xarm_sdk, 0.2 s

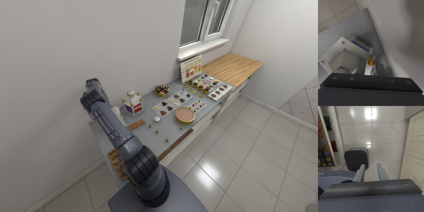R 301 -308 314, 0 0 -100, 0 -100 0, 35. L 110 818 157, 0 4 -100, 53 85 3, 27. Base. Head 47 46. Camera 25 61 795, 47 51 -72, 74 -68 0
right.set_servo_cartesian([300.8, -308.1, 314.1, 179.9, 0.0, 0.1])
right.set_gripper_position(273)
left.set_servo_cartesian([110.4, 818.0, 157.3, 178.2, -1.2, 147.8])
left.set_gripper_position(210)
base.move(0.0, 0.0, 0.0)
head.move(47.3, 46.0)

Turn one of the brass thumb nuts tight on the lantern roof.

right.set_servo_cartesian([300.6, -308.0, 314.1, 179.9, 0.1, 0.1])
left.set_servo_cartesian([110.7, 818.1, 157.6, 177.9, -0.3, 175.2])
left.set_gripper_position(117)
base.move(-0.2, 0.1, 0.0)
head.move(47.2, 46.0)
